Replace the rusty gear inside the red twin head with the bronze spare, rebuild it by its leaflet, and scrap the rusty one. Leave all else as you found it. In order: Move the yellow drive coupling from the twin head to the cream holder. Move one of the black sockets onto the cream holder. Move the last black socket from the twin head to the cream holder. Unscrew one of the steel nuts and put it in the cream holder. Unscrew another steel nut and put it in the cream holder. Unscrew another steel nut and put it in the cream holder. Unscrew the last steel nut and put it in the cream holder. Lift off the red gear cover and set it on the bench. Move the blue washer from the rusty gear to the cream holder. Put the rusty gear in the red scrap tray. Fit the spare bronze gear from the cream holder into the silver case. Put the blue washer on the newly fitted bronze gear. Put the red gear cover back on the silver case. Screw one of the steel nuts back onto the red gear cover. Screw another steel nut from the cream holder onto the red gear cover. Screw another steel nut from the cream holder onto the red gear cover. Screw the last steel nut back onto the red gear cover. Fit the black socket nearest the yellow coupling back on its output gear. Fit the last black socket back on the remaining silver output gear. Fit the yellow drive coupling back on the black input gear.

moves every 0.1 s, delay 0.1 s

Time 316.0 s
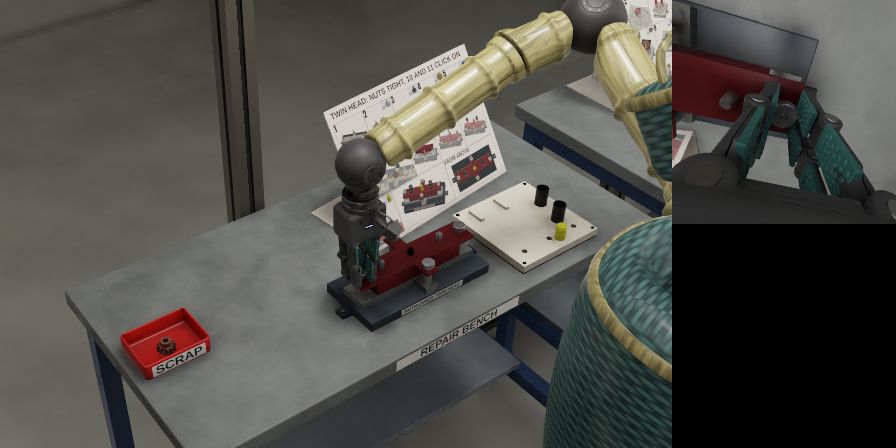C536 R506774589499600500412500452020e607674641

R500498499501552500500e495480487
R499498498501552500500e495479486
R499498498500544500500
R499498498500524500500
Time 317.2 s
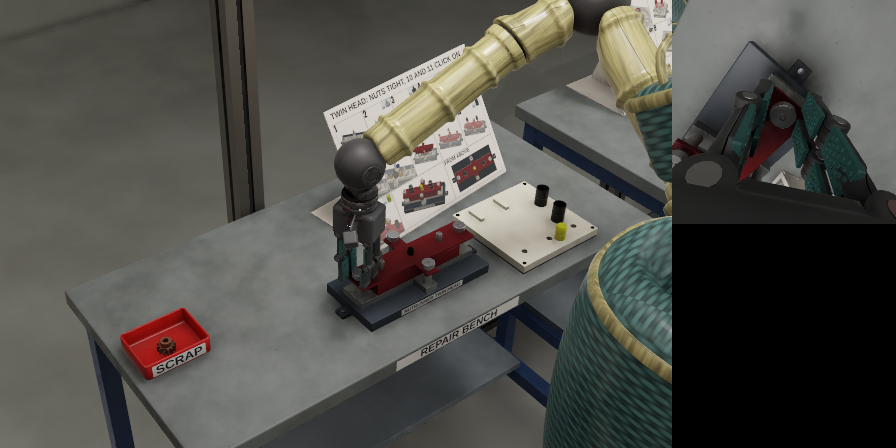C536 R506773589500600501413499549031e605663633

R500499500500461500500e503518512
R500500501500450499500e503521513
R500501500500448499500e503520512
R500501499500448500500e503519511
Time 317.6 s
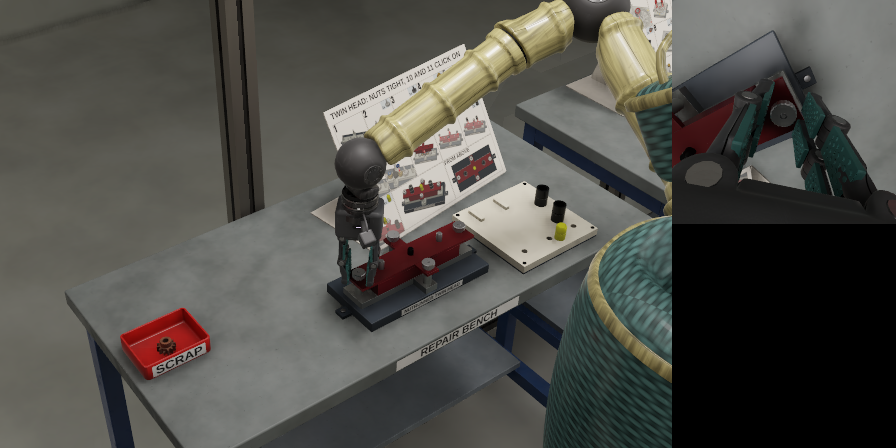C536 R506773589500600501400500502031e606669637

R500500499500447500500e503517510
R500500500500447499500e502517509
R499500500500448500500e501517508
R500500499500448500500e502516507
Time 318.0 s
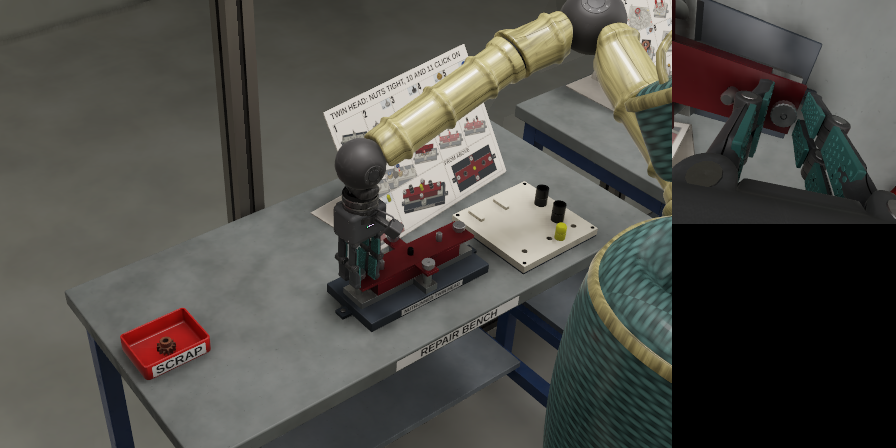C536 R506773589500600501429500430031e607677642

R500500499500448500500e501515506
R500501500500447499500e500515506
R500500500500447499500e501514506
R500500500500448500500e501514505
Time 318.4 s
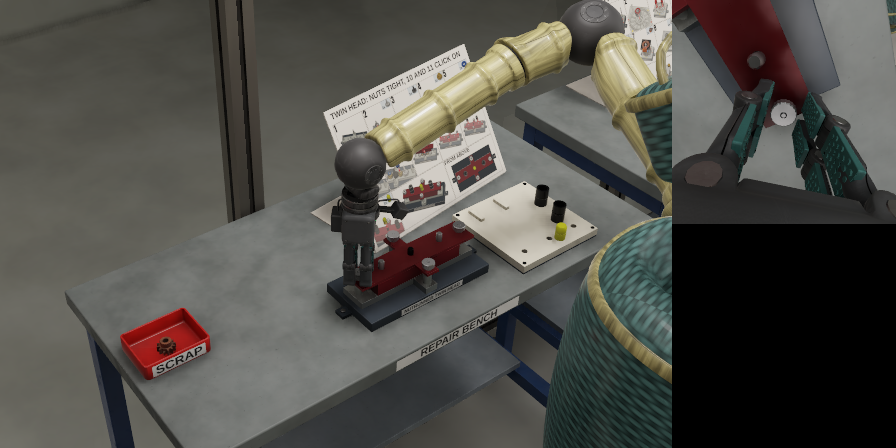C536 R506773589500600501501501400031e608683645

R500500500500448500500e501513505
R501500500500448500500e501511504
R500500499500449500500e501512504
R500501499500450499500
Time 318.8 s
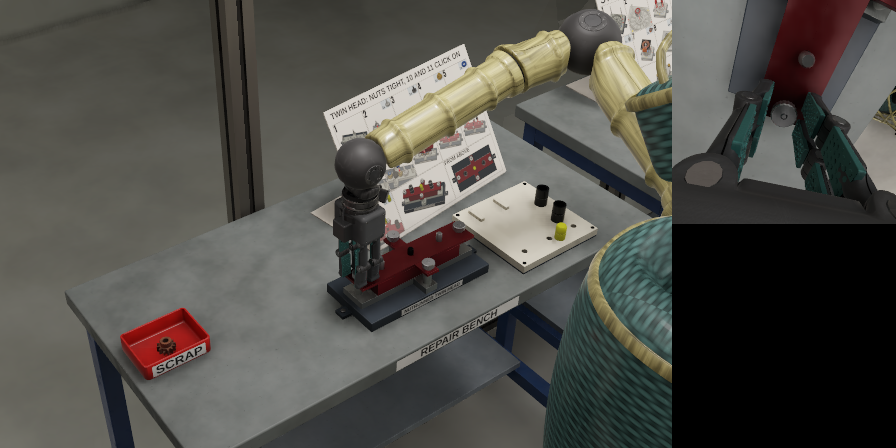C536 R506773589500600501572501430031e609689647

R500500500500450499500e501511504
R500500500500450500500
R500500500500450500500e502511504
R500499500500450500500e500512503
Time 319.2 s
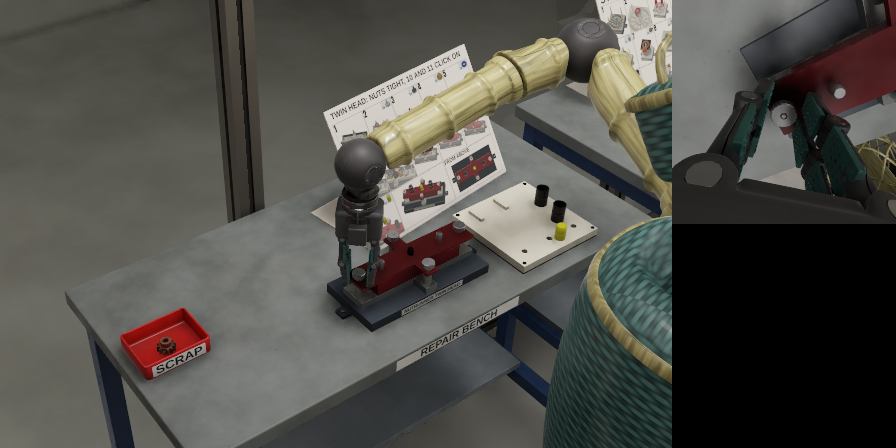C536 R506774589500600501600500499031e609693648

R500500500500450499500e500511503
R500501499500450499500
R500500499500458500500e501507502
R500500499500477500500
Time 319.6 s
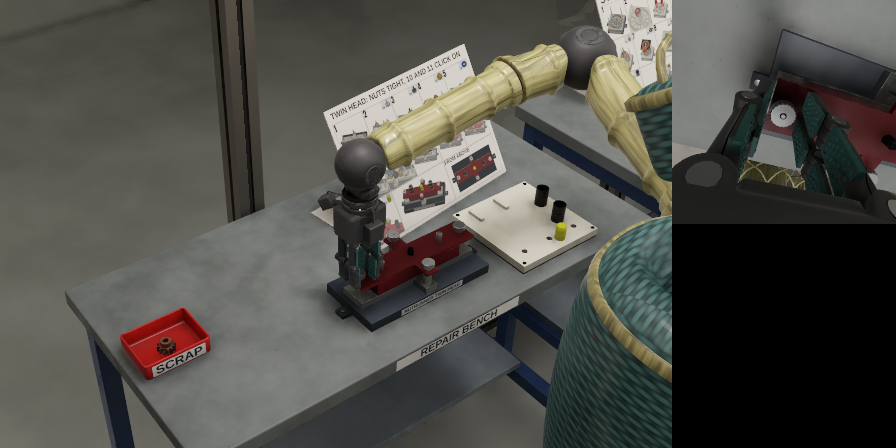C536 R506773589500600501573499569031e609698649

R500500500
hold
hold
R500500500500500500469
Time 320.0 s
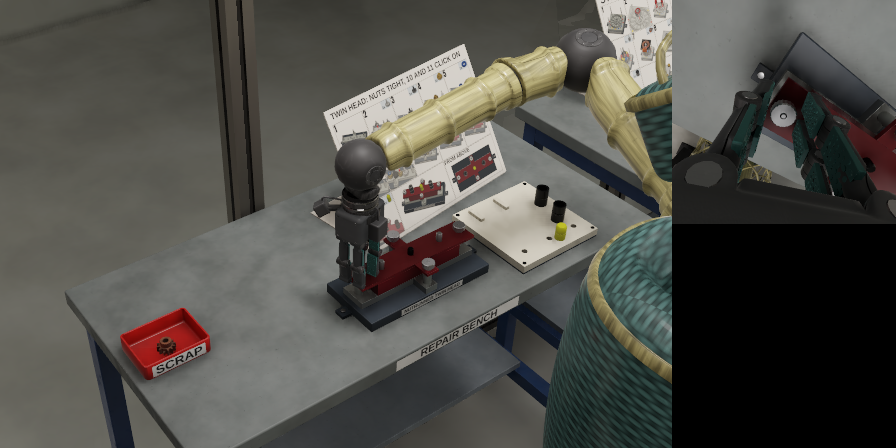C536 R506773589500600501557499582031e609699650

hold
hold
hold
R500500500500508500500
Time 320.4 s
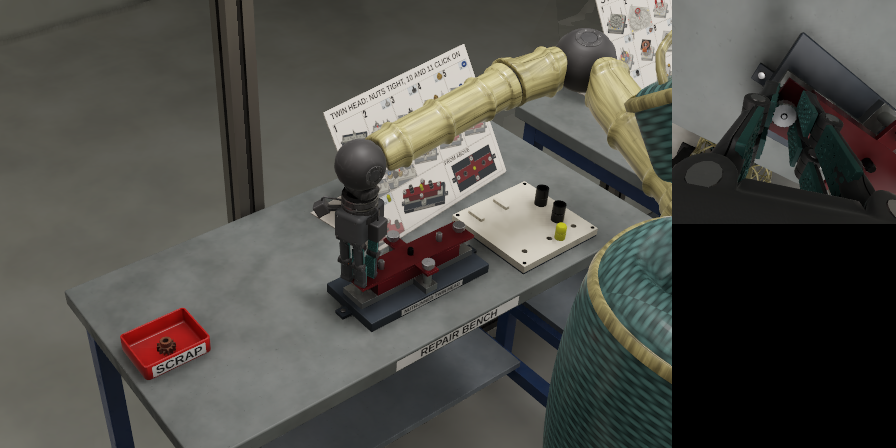C536 R506773589500600501557499582020e609699650

R500500500500528500500e500496499
R500500500500544500500e501494499
R500500500500549500500e500491498
R500499500501550500500e499489497
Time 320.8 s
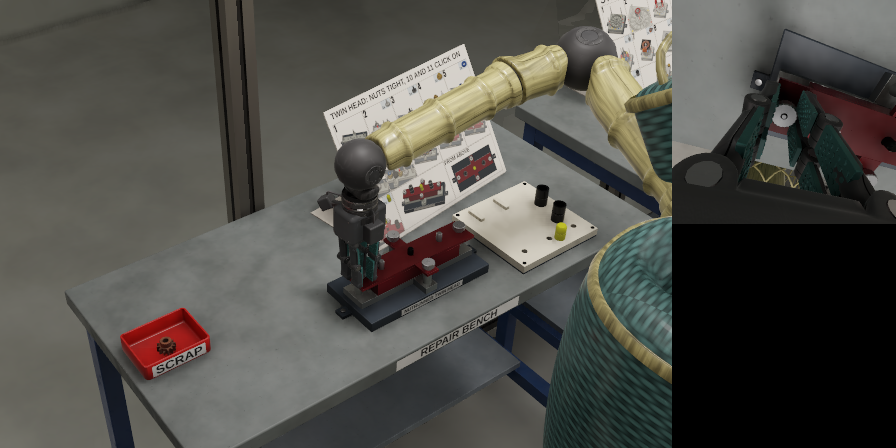C536 R506773589500600501583500555020e609697649

R500499500501550500500e499490497
R500499500501550500500
R500499500501550501500e499488496
R500499500501550501500e500491497
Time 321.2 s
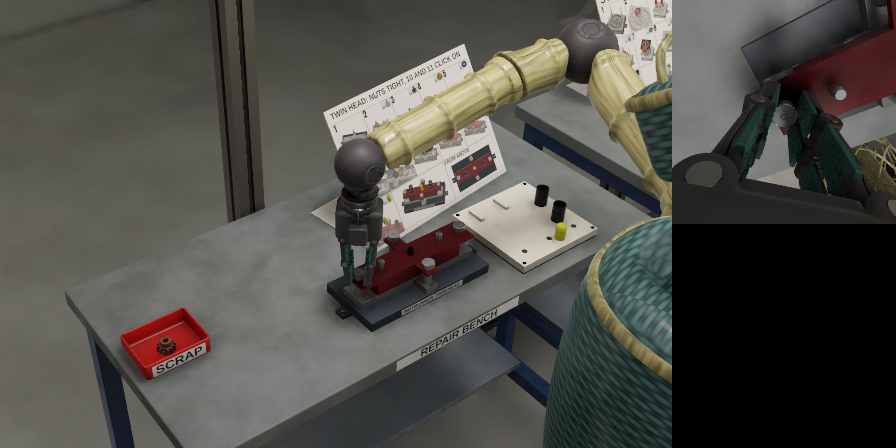C536 R506774589500600500599500483020e609693648

R500499500501550500500
R500499500501550500500e499487496
R500499500501550500500
R500499500501551501500e499487495
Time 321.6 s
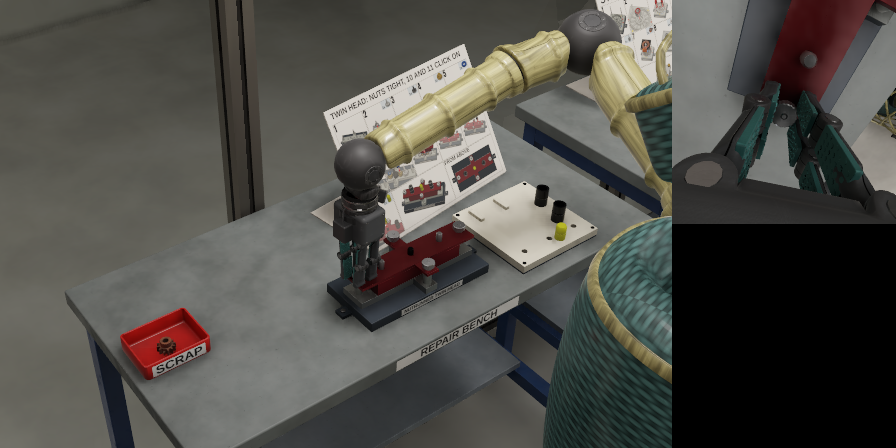C536 R506774589500600501559501420020e609688647

R500499499501552501500
R500499499501553500500e498486494
R500499499501553500500
R500498499501552500500e499485494
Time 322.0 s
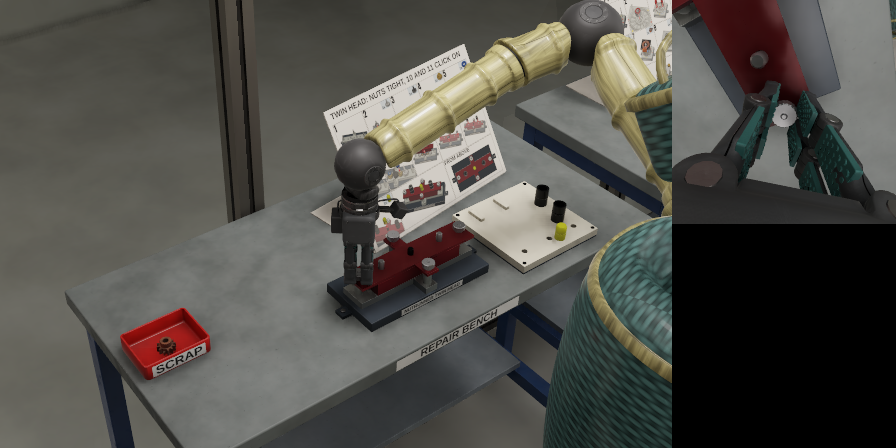C536 R506774589500600501485501401020e608682644

R500498499501552501500
R500498499501552501500e498483492
R500498499501552500500
R500498499500553500500e497482490
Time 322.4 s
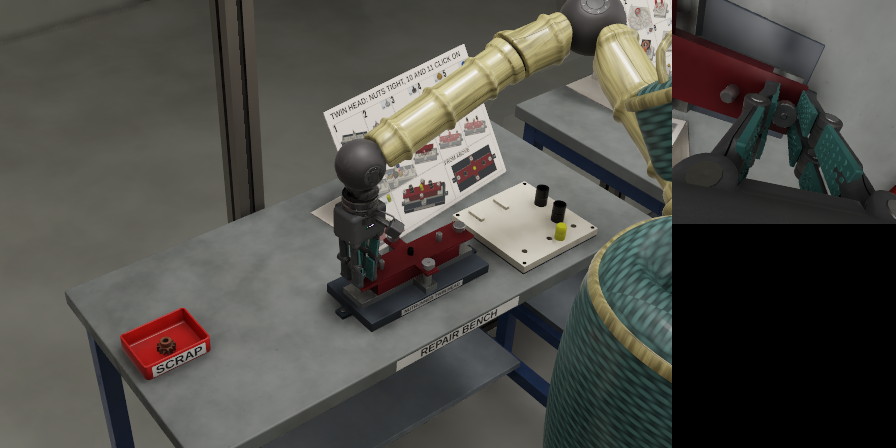C536 R506774589500600501419500441020e607676641

R499498499500553500500e497483490
R499498499500545500500
R499498499500534500500e498486491
R499498499501521500500
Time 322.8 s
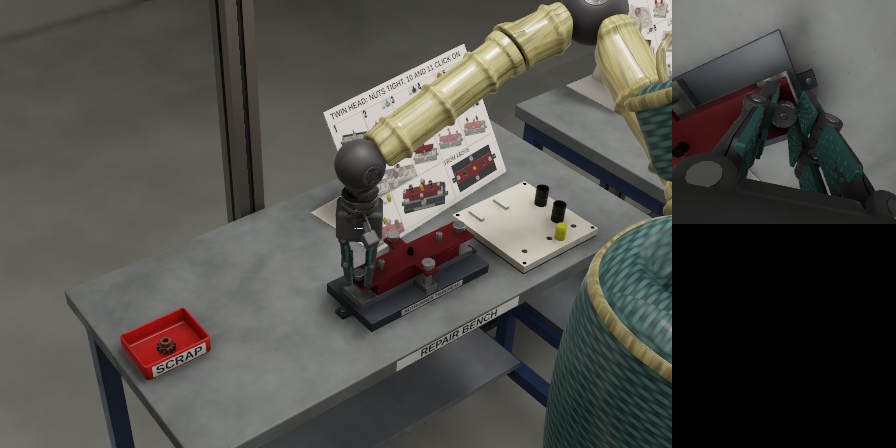C536 R506774589500600501401500511020e606668637

hold
R499497499500502500500
hold
R499497499500501500518
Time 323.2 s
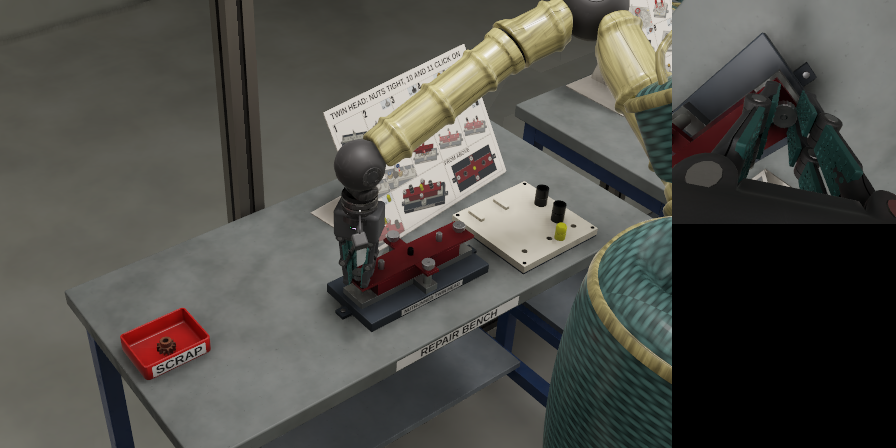C536 R506774589500600501404500528019e605666635

hold
hold
hold
R501500500
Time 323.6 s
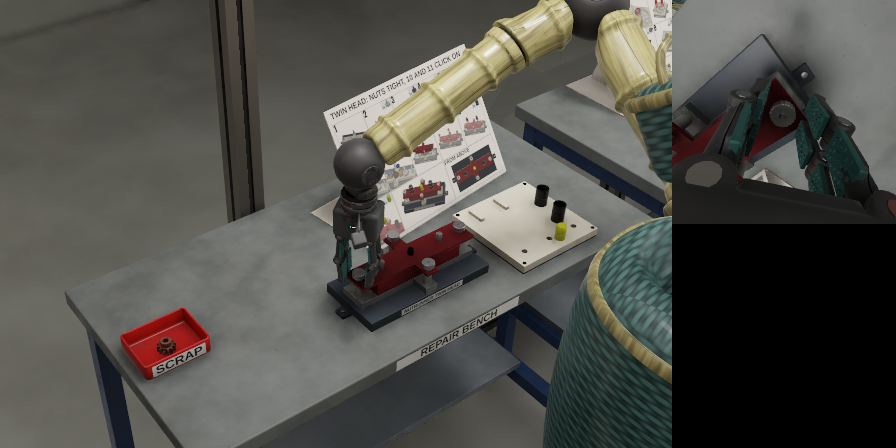C536 R506773589500600501404500529038e605666635

R501494500e504500502
R501484500e507496501
R506478504500495500500e515494503
R514476509500488500500e524495506
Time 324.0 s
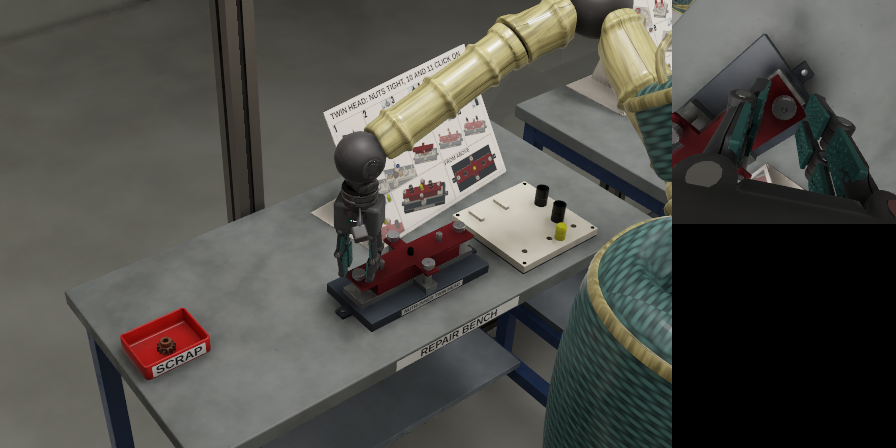C536 R507769589500600501404500528038e607665635

R527482516500480500500e537501513
R538489523500474500500e548508519
R545495528499471499500e554513520
R546499529499470499500e555516518
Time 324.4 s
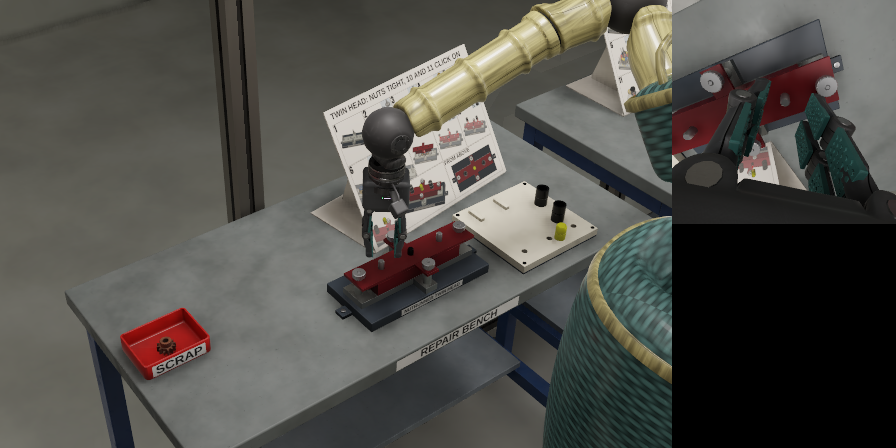C536 R520762597499600501400499496038e623665641

R545501528500470499500e555518516
R545501528500470499500e555518513
R546501528500470499500e556519510
R547501529500470499500e558521507
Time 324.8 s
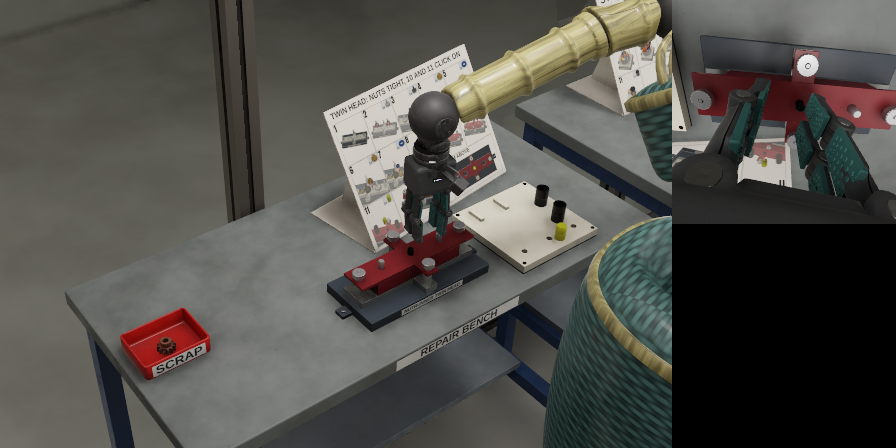C536 R540762609499600500412499452038e647673647

R546500529501470499500e558522504
R546500528501470499500e557523501
R546500528500470499500e556523497
R546500528500470499500e555525494
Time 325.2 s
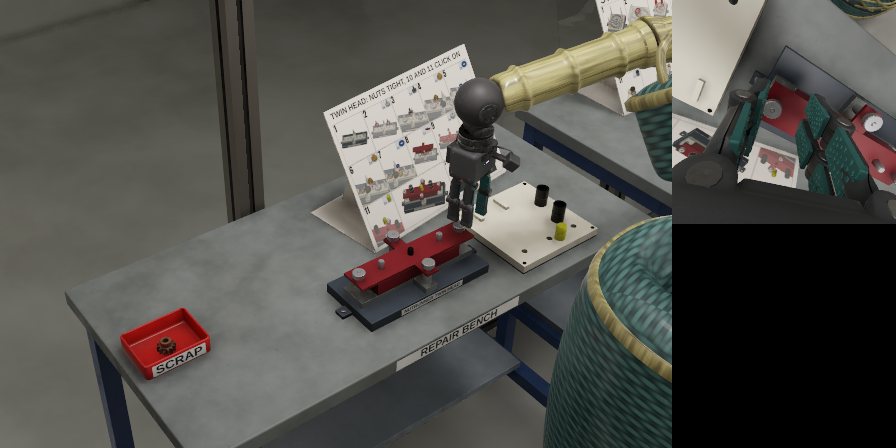C536 R560762622499600501442500418038e673683649

R545500528500470499500e553527492
R545501528500470499500e551528490
R545501528501470499500e550528487
R546500528501470499500e549527484
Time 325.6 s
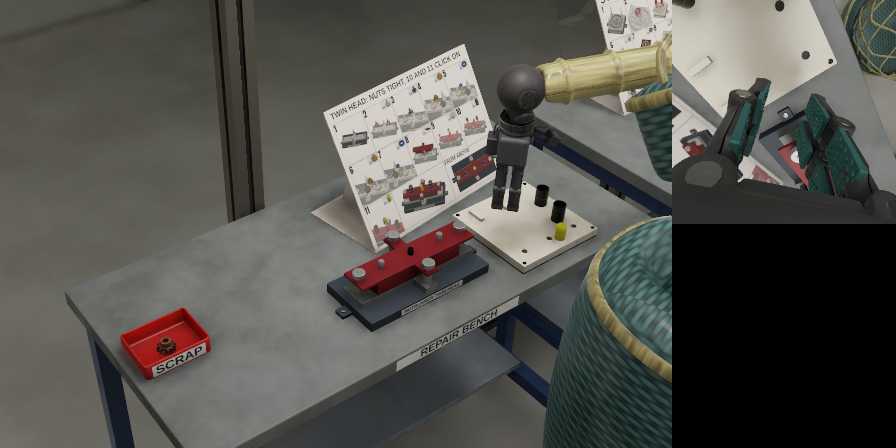C536 R580762634499600500485500401038e698695645

R546500528500470499500e546528482
R545502528500470499500e544530481
R541510526501470499500e537530482
R536519522501471499500e529529484
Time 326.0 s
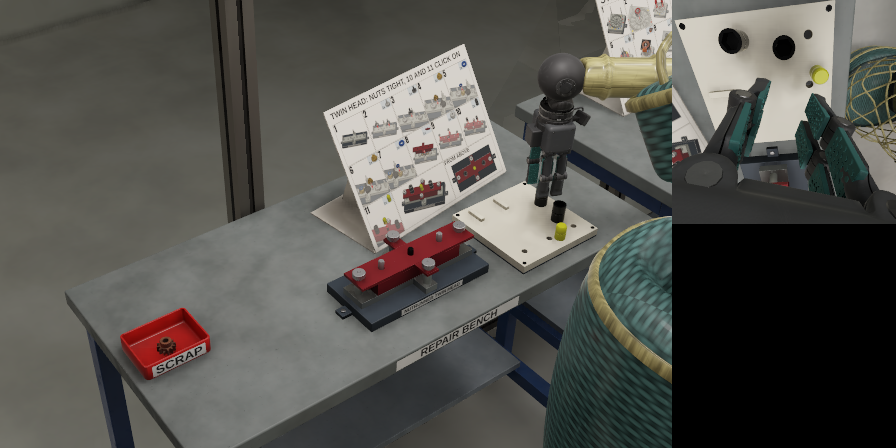C536 R600763646499600500530501405038e719708637

R524526515500476499500
R513529508500482499500
R505521503501489499500
hold
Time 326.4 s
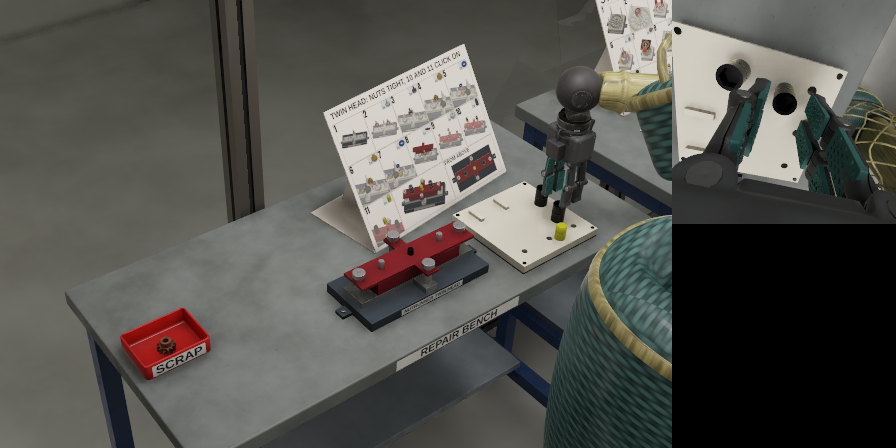C536 R609774652499600500559501419038e728718632

hold
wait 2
R499500500
hold
R498500499
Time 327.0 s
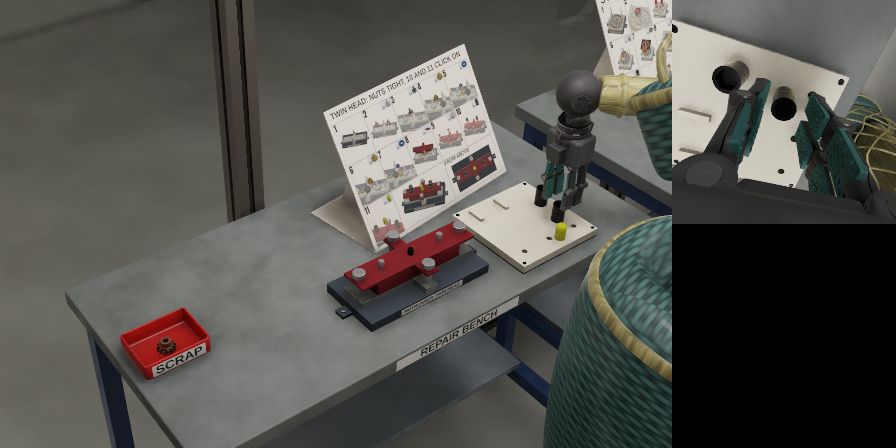C536 R609775652500600501560501420038e729718632

hold
hold
hold
R500514499
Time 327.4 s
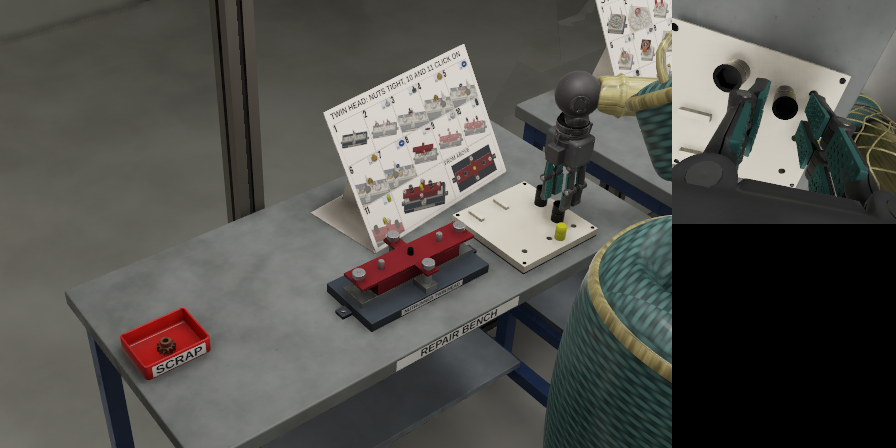C536 R609775652500600501560501420038e728718632

R499526499
R500524499
R500514500
R500505499
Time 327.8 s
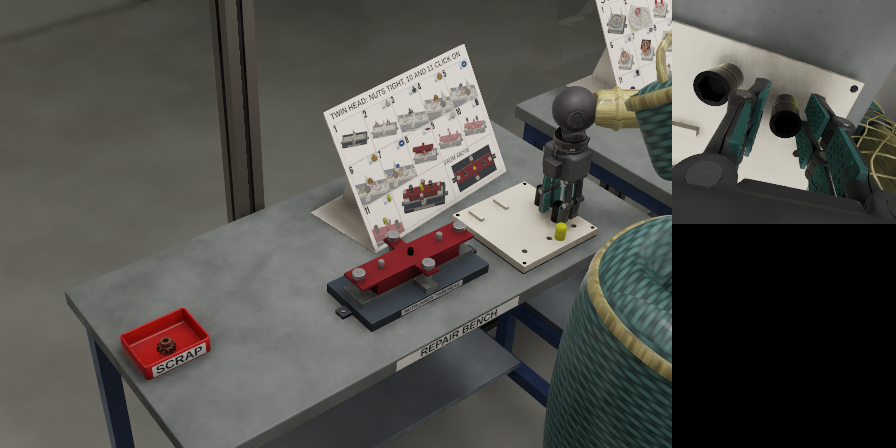C536 R609784652500600501560501420038e728719632

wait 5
R500499499
hold
hold
hold
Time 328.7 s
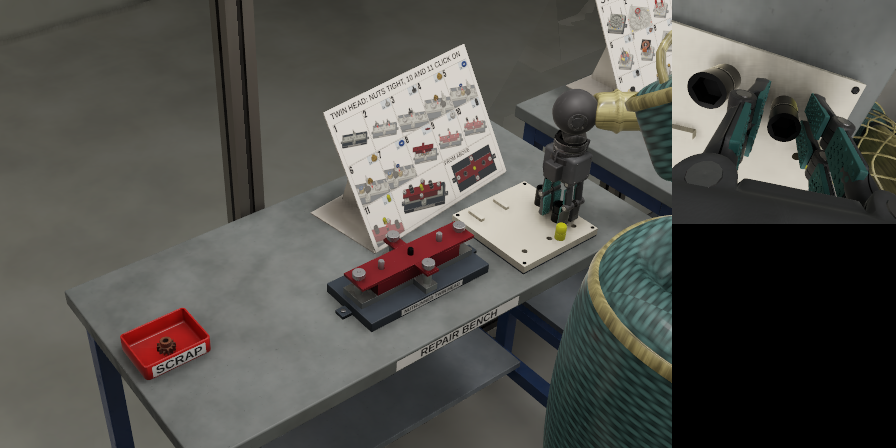C536 R609784652500600501560501420038e728719632

R500499499500500500462
hold
hold
R499500500
R499494500
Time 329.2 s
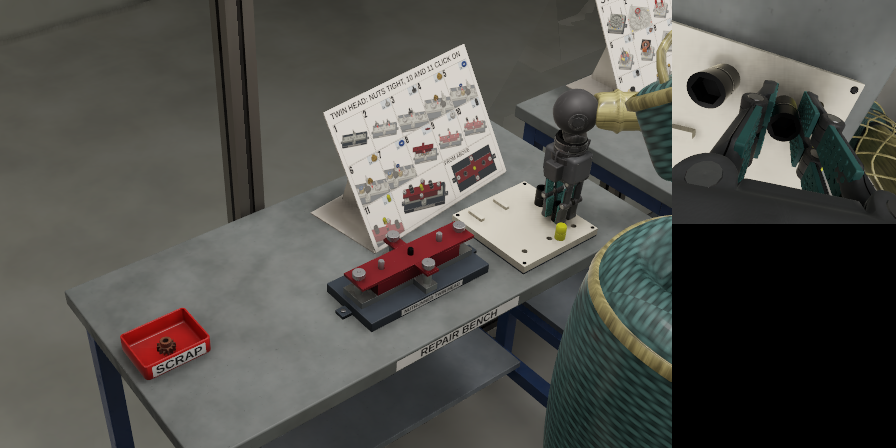C536 R609784652500600501560501420023e728720632

R499484500
R498471498
R495460496
R486458492
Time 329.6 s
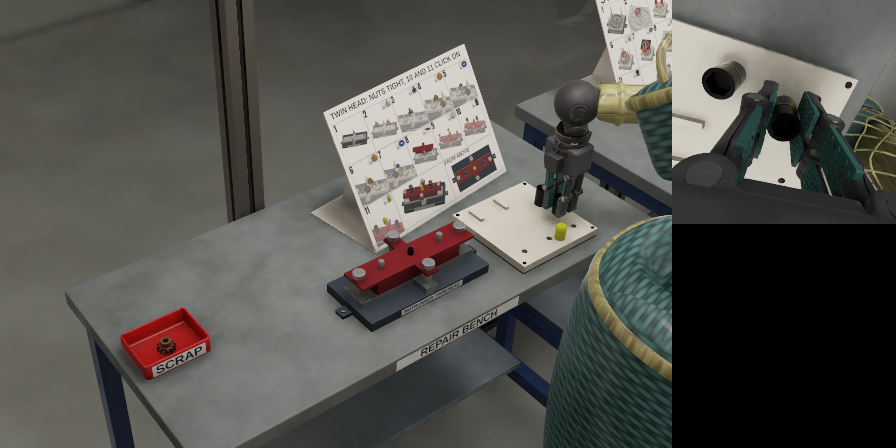C536 R609778652499600501560501420023e728718632

R475464486
R466476480
R459487475
R456495473e458473519
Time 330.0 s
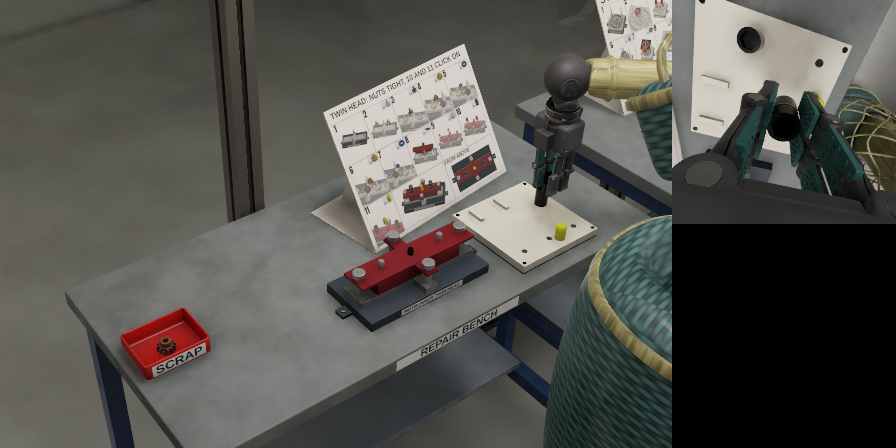C536 R599763646500600501560501420023e720709637

R454498472e455474518
R454500472e452474516
R453499472e449476515
R453499472e448478513
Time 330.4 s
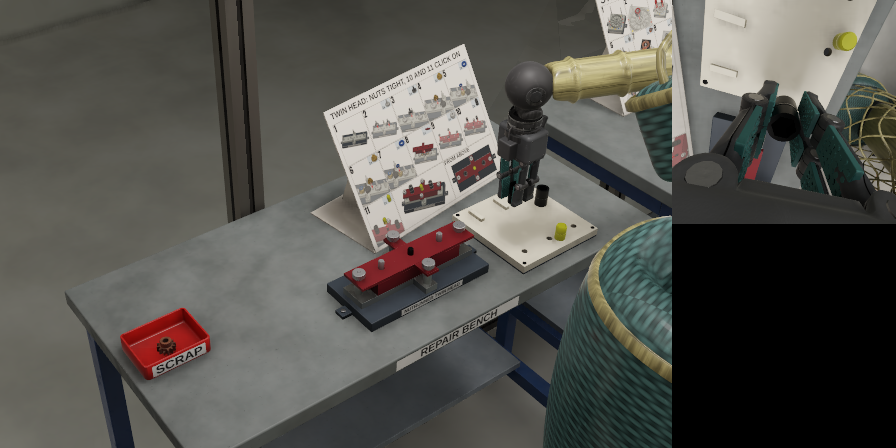C536 R580762634500600501560501420023e700696645

R453500473e447479510
R454500473e446481507
R454499472e445482505
R454499472e445484503
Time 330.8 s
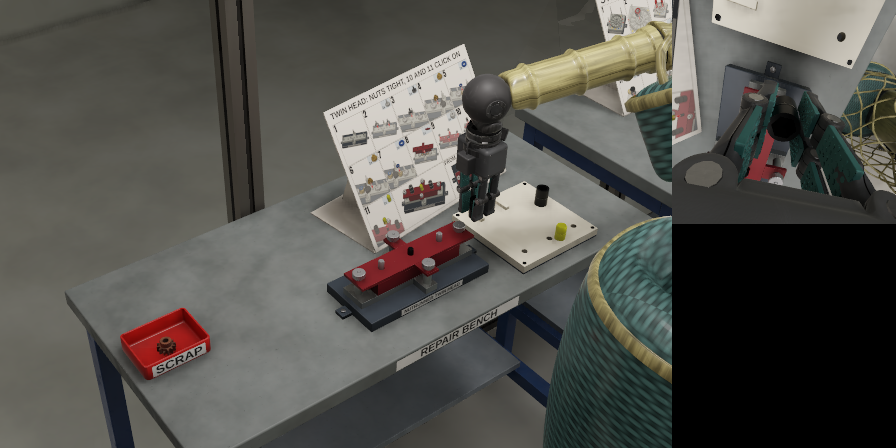C536 R560762623501600501560500420023e676686650

R454500472e445486501
R454500472e445488498
R454499472e445490496
R454500473e446492494
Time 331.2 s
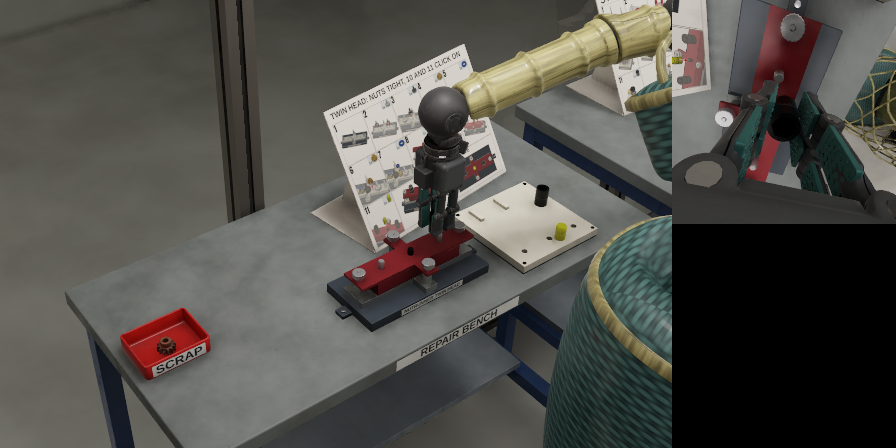C536 R540762610501600501560500420023e651679650

R454502473e446494492
R460506476e453498492
R471511483e465502494
R483513491e479504497
